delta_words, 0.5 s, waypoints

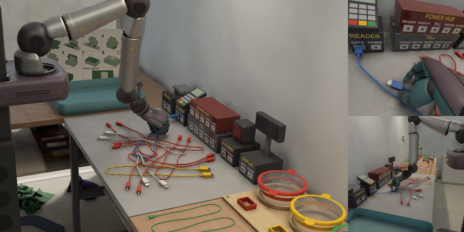R -30 784 1864, 5 91 42, 99 0 -12, 12, tips 15 28 124, 15 66 125, 6 44 74, -10 40 66, -21 39 59. Base. Camera 799, 1 36 93, 100 -4 0

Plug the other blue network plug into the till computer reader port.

R down 2 away 6 close 1t500502501i500498500m499500500r500500500l500500500 B501500500
